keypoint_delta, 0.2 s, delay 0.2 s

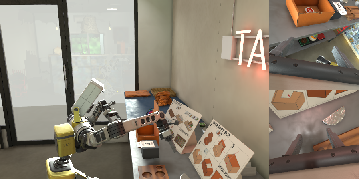R 224 622 1147, 43 88 -23, -10 -20 -97, 68. L -151 639 1631, 64 58 -51, -52 -17 -84, 110. Base. Camera 757, 0 22 97, 100 2 0

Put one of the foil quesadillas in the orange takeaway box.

R546525461525487455451499478 L500500500 B500500500
